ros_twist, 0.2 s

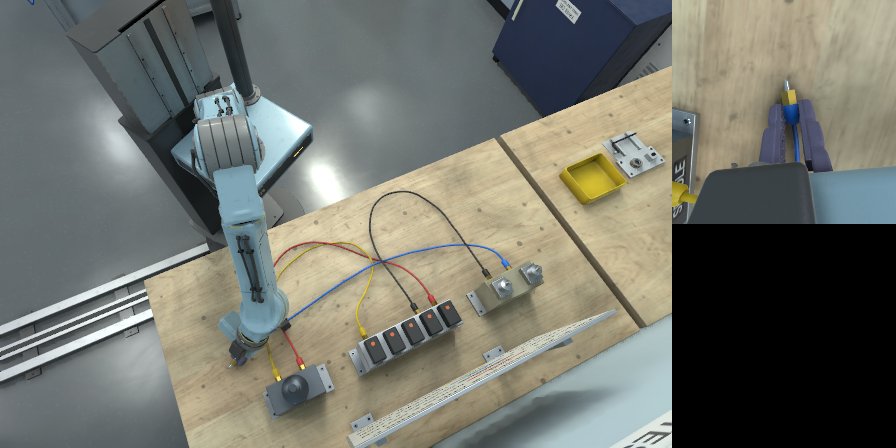R 457 -430 15, -8 -55 -83, -99 13 1, 12. Camera 688 -394 975, -24 35 -91, 82 58 1

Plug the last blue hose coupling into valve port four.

twist: {linear: {x: -0.024, y: 0.013, z: 0.045}, angular: {x: 0.01, y: 0.00, z: 0.04}}
gripper: {position: 0.000}
